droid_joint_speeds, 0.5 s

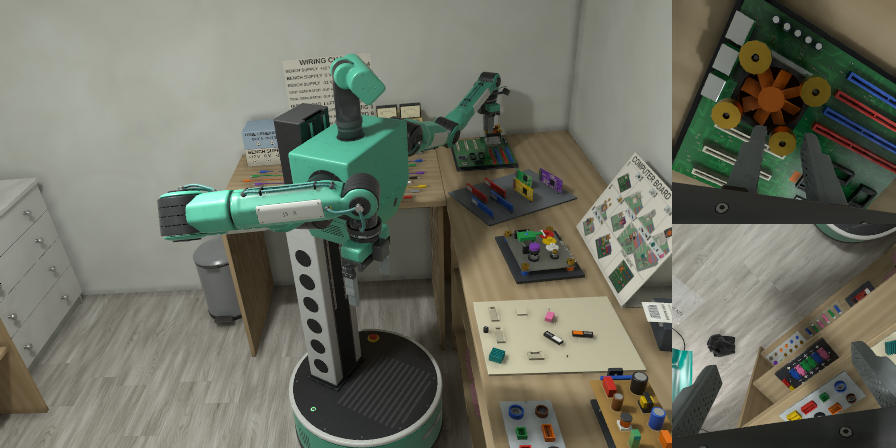R joints 14 115 4 119 121 -94 28, 383 -453 359, 0 0 -100, 0 100 0, 110. L joints -12 67 87 41 16 -107 146, 77 984 103, 1 0 -100, 77 -64 1, 30. Torso joints 601. Base. Camera 932 -1242 1085, -53 68 -51, 82 56 -11

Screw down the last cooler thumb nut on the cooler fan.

[0.00, 0.00, 0.00, 0.00, 0.00, 0.00, 0.00, 0.00, -0.02, 0.00, 0.00, 0.00, 0.03, 0.00, 0.11, 0.73, 0.000, 0.000, 0.000, 0.000]
